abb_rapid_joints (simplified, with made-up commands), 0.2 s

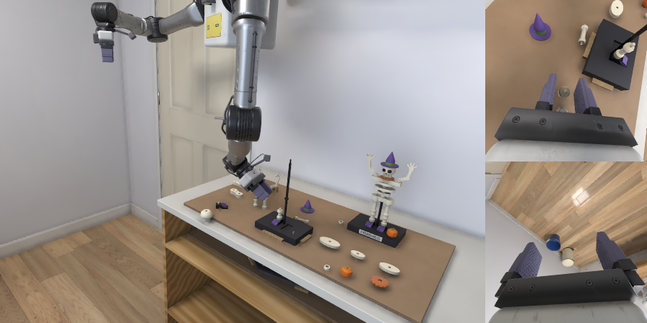R joints 61 60 -63 118 79 -98 53, 448 -304 1320, 0 0 -100, 0 100 0, 94. L joints 7 18 -107 77 45 -91 47, -85 168 873, -55 56 -62, 71 70 0, 32. Torso joints 763. Base. Camera 385 1177 1366, -33 -89 -32, -94 33 5
T_ROB_R: MoveAbsJ [61.4,60.2,-62.7,117.9,78.7,-98.1,53.4], v10, fine, tool0;
T_ROB_R: g_MoveTo 94.0;
T_ROB_L: MoveAbsJ [7.0,18.1,-106.6,77.4,44.5,-90.8,47.2], v10, fine, tool0;
T_ROB_L: g_MoveTo 32.3;
Set_torso [763.5];
Set_base [0.0,0.0,0.0];

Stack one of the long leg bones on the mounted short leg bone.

T_ROB_L: MoveAbsJ [6.3,16.3,-106.4,72.1,44.4,-88.4,44.7], v150, fine, tool0;
